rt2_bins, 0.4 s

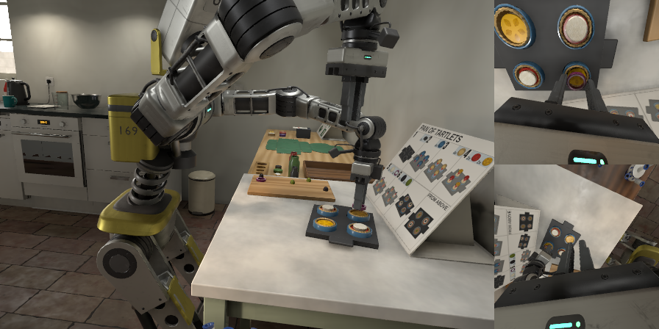R 420 -207 313, 0 0 -100, -89 -45 0, 12. L 538 -13 57, 0 0 -100, 50 87 0, 36. Base. Camera 219 -833 362, 0 97 -25, 100 1 5

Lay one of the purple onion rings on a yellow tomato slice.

0 128 128 128 128 128 128 228 130 128 118 128 128 128 178 128 128 128
